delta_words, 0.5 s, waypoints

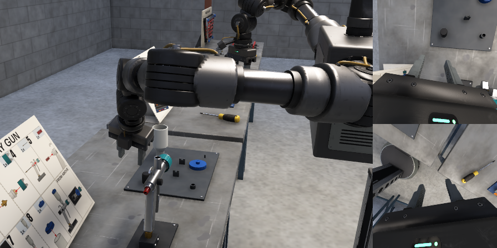R 211 377 1464, 0 100 0, -54 0 84, 52. L -145 485 999, -8 91 40, 92 22 -32, 50. Base. Camera 624, 1 36 93, 100 -2 0

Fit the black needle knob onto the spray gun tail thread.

R right 0 tipaway 0 L right 26 down 69 away 87 tipnear 19 ccw 21 tipright 9 B500500500
